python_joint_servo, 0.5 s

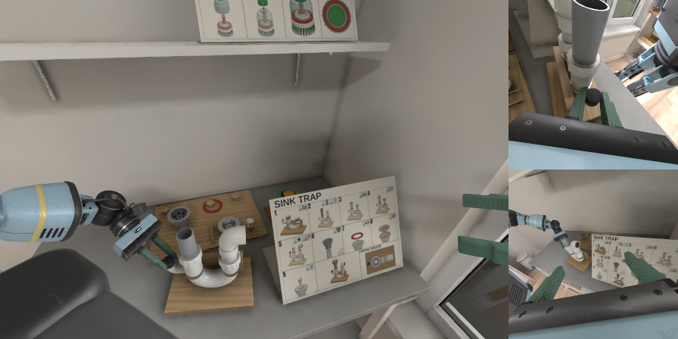R joints 63 49 -27 117 -76 66 -19, 442 -139 422, 23 89 -40, 96 -27 -4, 110. L joints 64 90 -85 98 -31 63 -112, 310 397 142, 3 -83 -56, -100 -4 1, 25. Torso joints 500. Base. Camera 115 40 645, 75 38 -55, 45 -89 0
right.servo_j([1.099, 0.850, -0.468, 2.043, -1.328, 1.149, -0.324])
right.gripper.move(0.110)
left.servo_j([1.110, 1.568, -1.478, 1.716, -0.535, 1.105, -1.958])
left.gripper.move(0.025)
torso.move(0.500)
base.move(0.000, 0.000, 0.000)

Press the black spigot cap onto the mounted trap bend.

right.servo_j([1.097, 0.850, -0.468, 2.043, -1.328, 1.148, -0.325])
left.servo_j([1.111, 1.573, -1.472, 1.718, -0.526, 1.115, -1.955])
left.gripper.move(0.000)
